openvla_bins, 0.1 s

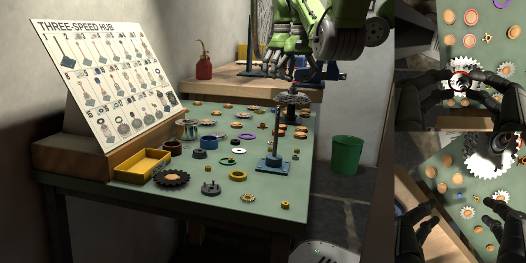R 306 -216 1236, -1 96 29, -76 18 -63, 82, tips 18 -49 146, 18 49 146, -18 49 147, -18 -49 147. L 324 -162 1081, -1 95 30, -94 -11 32, 24, tips 18 20 131, 18 -20 130, -18 -17 130, -18 18 131. Base. Camera 1111, 1 -95 -30

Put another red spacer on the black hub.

116 127 140 128 128 128 166 128 128 128 128 128 128 128 128 128 128 128 128 129 129 134 128 128 128 19 128 128 128 128 128 128 128 128 128 128 128 128 128 128 128
